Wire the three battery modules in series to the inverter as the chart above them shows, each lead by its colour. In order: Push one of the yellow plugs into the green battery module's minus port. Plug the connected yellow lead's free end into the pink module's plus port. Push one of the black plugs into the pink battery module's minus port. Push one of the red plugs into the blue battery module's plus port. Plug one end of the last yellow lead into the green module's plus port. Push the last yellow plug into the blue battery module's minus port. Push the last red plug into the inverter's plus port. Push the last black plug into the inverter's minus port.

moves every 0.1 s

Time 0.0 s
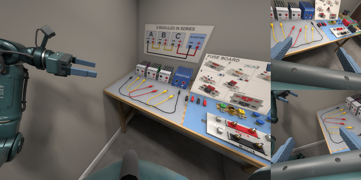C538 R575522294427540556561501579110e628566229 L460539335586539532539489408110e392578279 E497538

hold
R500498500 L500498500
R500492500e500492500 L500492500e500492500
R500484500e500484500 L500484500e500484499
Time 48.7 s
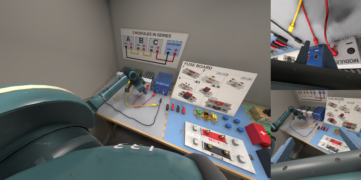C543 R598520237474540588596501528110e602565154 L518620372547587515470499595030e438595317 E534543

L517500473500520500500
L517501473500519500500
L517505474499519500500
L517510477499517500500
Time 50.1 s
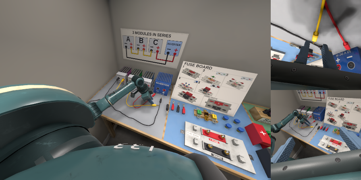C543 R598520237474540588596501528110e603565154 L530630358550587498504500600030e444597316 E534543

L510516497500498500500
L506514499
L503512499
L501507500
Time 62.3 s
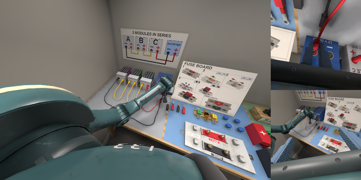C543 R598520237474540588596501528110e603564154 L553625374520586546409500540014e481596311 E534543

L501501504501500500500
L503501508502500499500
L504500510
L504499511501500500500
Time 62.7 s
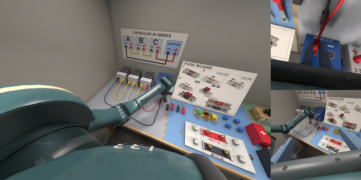C543 R598520237474540588596501528110e603564154 L554625377521585548409500540014e481595312 E534543

L506499513
L507500514502500499500
L507501515
L507500516503500498500
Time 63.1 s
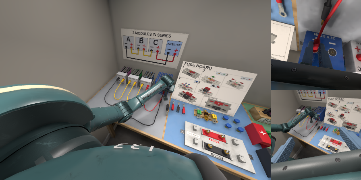C543 R598520237474539588596501528110e603565155 L556625381520585548408499540014e484592315 E534543

L507500516
hold
hold
hold
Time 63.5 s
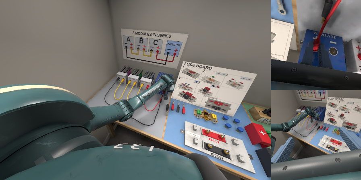C543 R598520237474539588596501528110e603565155 L557625382520585548408499540014e485591315 E534543

L503500505502500498500
L500500499501500499500
L500500498
hold
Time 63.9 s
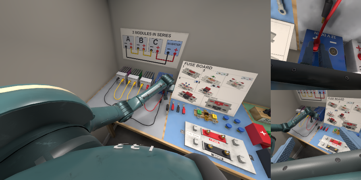C543 R598520237474540588596501528110e603564154 L556625381521585548408499540014e484592314 E534543

hold
hold
L500500499500500500516
hold
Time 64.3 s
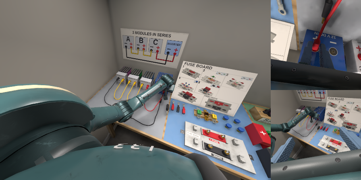C543 R598520237474540588596501528110e603564154 L556625381521585548408499540023e484592314 E534543

L500500499
hold
L499499499
L495490493
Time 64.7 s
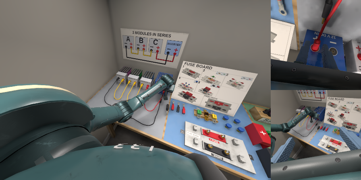C543 R598520237474540588596501528110e603564154 L556624381521585548408499540030e484592313 E534543

L488482486
L474486479499499500500
L462496476498498500500
L458505476498498500500
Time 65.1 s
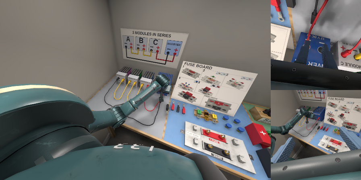C543 R598520237474540588596501528110e603564154 L544620372520586548408500539030e475598310 E534543

L462511480499498501500
L477518489
L492520499
L499513503
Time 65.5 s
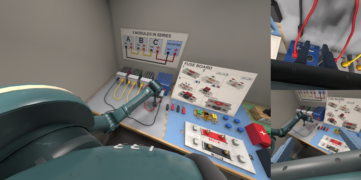C543 R598520237474540588596501528110e603564154 L536627368519586547407500537030e466604305 E534543

hold
L500500500
hold
L501502500
L503507502
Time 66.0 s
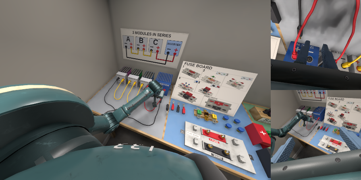C543 R598520237474540588596501528110e603564154 L536627369519586547407500537030e466604305 E534543

L504513504
L505514505
L505512504
L510506500
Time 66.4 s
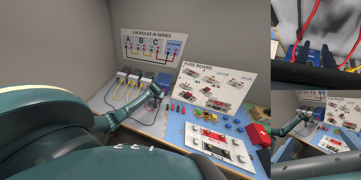C543 R598520237474540588596501528110e603564154 L538632370519586547407500537030e467604305 E534543

L515502495
L518500492
L518500492
L516500494
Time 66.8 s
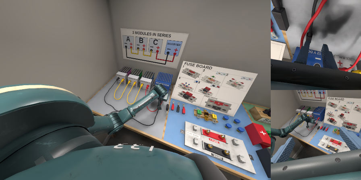C543 R598520237474540588596501528110e603564154 L544633368519586547407500537030e472603304 E534543

L514501495
L509505497
L504510500
L502512502e498499502
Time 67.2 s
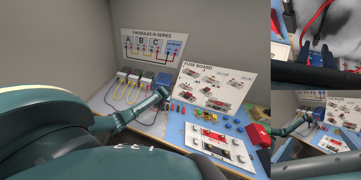C543 R598520237474540588596501528110e603564154 L548634367519586548407499537030e475603304 E534543

L502511502
L501507502
hold
hold
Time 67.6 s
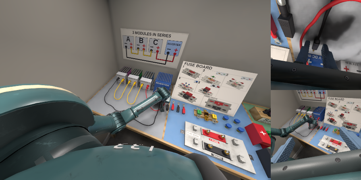C543 R598520237474540588596501528110e603565154 L549638368519586548407500537030e475602304 E534543

hold
L500500500499500500470
hold
hold
hold
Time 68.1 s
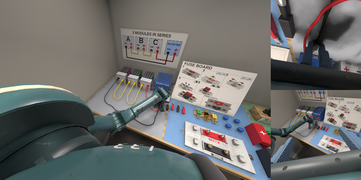C543 R598520237474540588596501528110e602565154 L549638367519586547407500537015e475602305 E534543

hold
hold
L499495501
L496486502
L488480506
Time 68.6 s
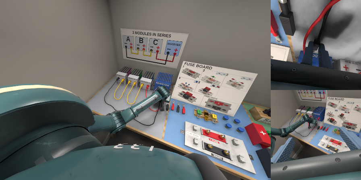C543 R598520237474540588596501528110e602565154 L549637368519586547407500537014e475602305 E534543

L477480513501501500500
L476482518
L486482520500502500500
L497483519500502500500
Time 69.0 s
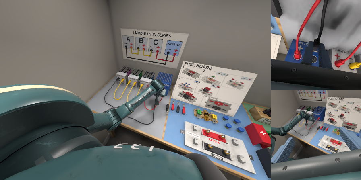C543 R598520237474540588596501528110e603565154 L541627374520586547408500539014e470601309 E534543

L502490516
L503496511
L502499505500501500500
hold
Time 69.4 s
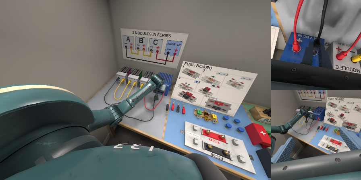C543 R598520237474540588596501528110e602565154 L541625379521586547409500540014e472598312 E534543

hold
L501502504
L502503508501499500500
L504502510
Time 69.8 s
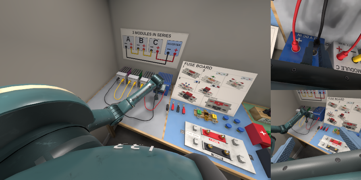C543 R598520237474540588596501528110e603565154 L542625381521586547409500541014e472598313 E534543

L505500511
L506499513
L506501514502501499500
L506501513
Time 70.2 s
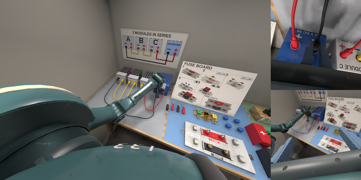C543 R598520237474540588596501528110e603565154 L544625385520586548408499540014e475595315 E534543

L506500515503500499500
L506500514
hold
hold
hold
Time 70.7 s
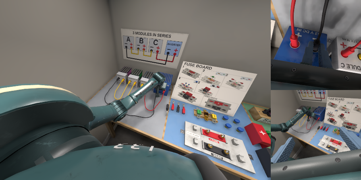C543 R598520237474539588596501528110e603565155 L545625387520586547408499540014e477594317 E534543

L505501512
L506501514504500497500
hold
hold
hold
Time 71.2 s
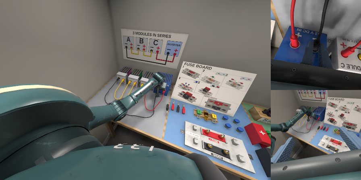C543 R598520237474539588596501528110e603565155 L545625388520586547408499540014e477594317 E534543

L503501506502500498500
L500500500501500499500
L500500498
hold
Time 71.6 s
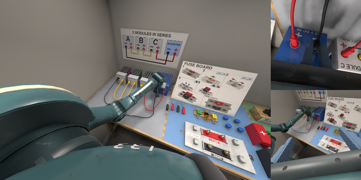C543 R598520237474540588596501528110e602564154 L544625386520586547408499540014e475594315 E534543

L500500499500500500500
hold
L500500499500500500516
hold
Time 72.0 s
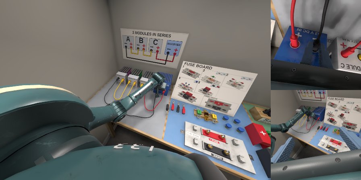C543 R598520237474540588596501528110e602564154 L544625386520586548408499540020e475595315 E534543

L500500499
hold
L500499499
L497488494
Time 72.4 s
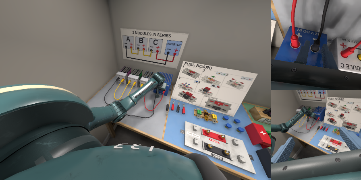C543 R598520237474540588596501528110e602565154 L544625386520586548408499540030e475595315 E534543

L493477488
L485468482
L477466479
L468467478
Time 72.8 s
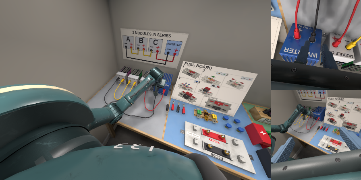C543 R598520237474540588596501528110e602565154 L537611378521585548408500540030e471597315 E534543

L461471479
L459474480e472505500
L462477482
L470482485
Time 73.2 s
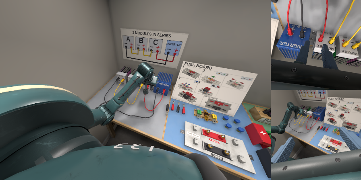C543 R598520237474540588596501528110e603565154 L521600370521585548408500540030e460599314 E534543

L479487489
L489493495
hold
hold
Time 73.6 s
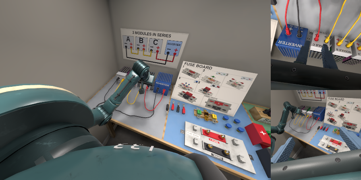C543 R598520237474540588596501528110e602565154 L517598368520586548408499540030e457600314 E534543

hold
hold
hold
hold
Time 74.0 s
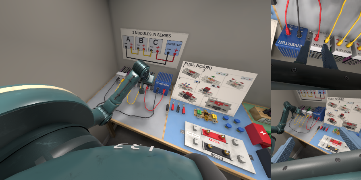C543 R598520237474540588596501528110e602565154 L517598368520586548408499540030e457600314 E534543

hold
hold
hold
hold
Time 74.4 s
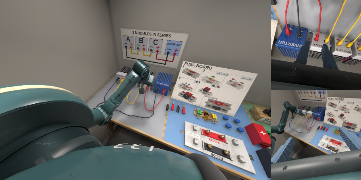C543 R598520237474540588596501528110e602565154 L517598368520586548408499540030e457600314 E534543

done
